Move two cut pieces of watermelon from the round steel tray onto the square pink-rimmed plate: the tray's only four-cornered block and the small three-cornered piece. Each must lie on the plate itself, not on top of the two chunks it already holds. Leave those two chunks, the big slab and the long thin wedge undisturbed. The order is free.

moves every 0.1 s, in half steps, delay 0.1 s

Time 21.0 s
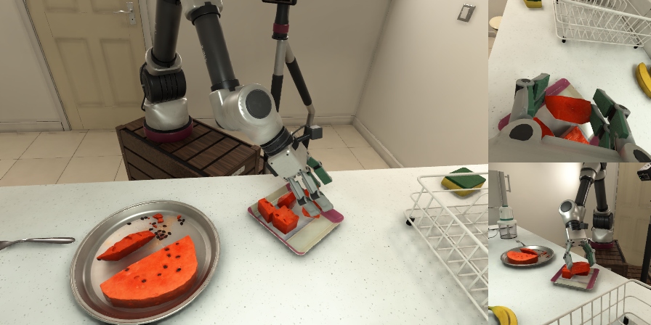C536 R546607364567572484478500403078

R506534501
R499528504
R499522504
R499516504
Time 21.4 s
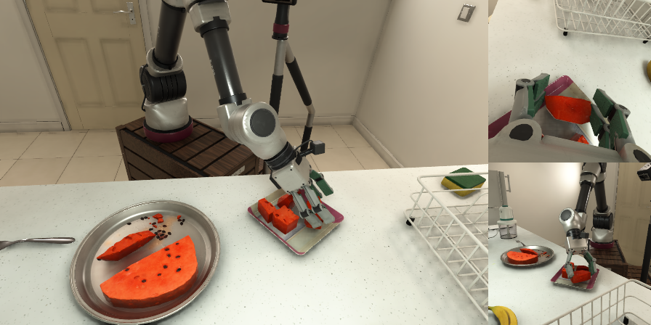C536 R548615364567573485478500402078

R500510502
hold
hold
R500496502
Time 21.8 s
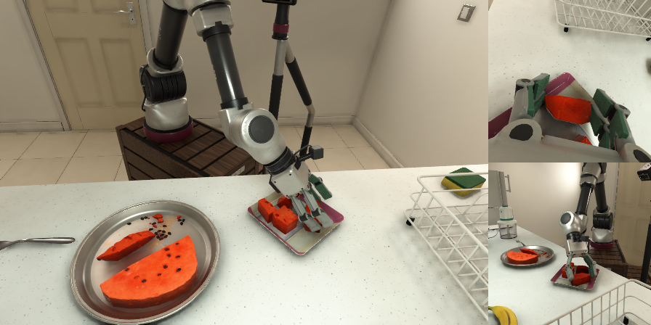C536 R548617364567573485478500402078

hold
hold
hold
R499496504500500500534
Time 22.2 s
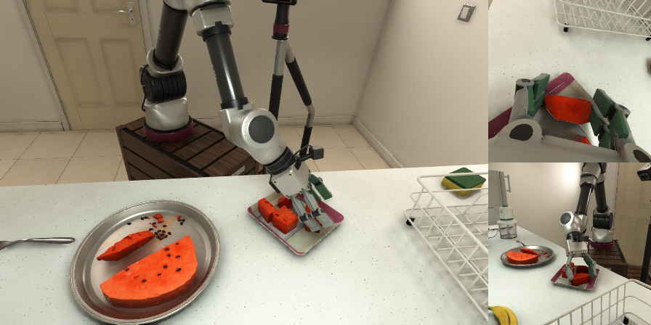C536 R548617364567573485478500402078

hold
hold
hold
hold
